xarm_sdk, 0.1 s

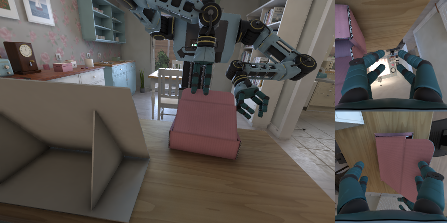R 443 -45 203, 17 -2 -99, -97 15 -17, 112, tips 19 -64 131, 19 64 131, -19 64 131, -19 -64 131. L 431 169 128, 80 18 -57, -8 98 21, 26, tips 19 21 130, 19 -21 131, -19 -21 131, -19 21 131. Base. Camera 958 -128 323, -92 -4 -38, -7 100 5
right.set_servo_cartesian([442.7, -44.8, 203.3, -170.2, 0.1, -99.0])
right.set_gripper_position(850)
right.move_thumb(18.9, -64.2, 131.0)
right.move_index(18.6, 63.9, 131.0)
right.move_middle(-18.6, 64.4, 130.7)
right.move_ring(-18.6, -64.3, 131.2)
left.set_servo_cartesian([431.0, 168.9, 128.3, 159.9, 52.7, 168.2])
left.set_gripper_position(197)
left.move_thumb(18.6, 21.2, 130.5)
left.move_index(18.6, -20.9, 130.8)
left.move_middle(-18.6, -21.3, 130.6)
left.move_ring(-18.6, 21.0, 131.0)
base.move(0.0, 0.0, 0.0)

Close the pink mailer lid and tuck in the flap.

right.set_servo_cartesian([442.7, -44.7, 203.2, -170.1, 0.1, -99.0])
right.set_gripper_position(847)
right.move_thumb(18.8, -64.3, 131.0)
right.move_index(18.6, 64.3, 130.9)
right.move_middle(-18.6, 64.7, 130.6)
right.move_ring(-18.6, -63.6, 130.9)
left.set_servo_cartesian([470.6, 166.7, 136.7, 163.7, 39.2, 154.2])
left.move_thumb(18.6, 22.0, 130.4)
base.move(0.0, -0.1, 0.0)
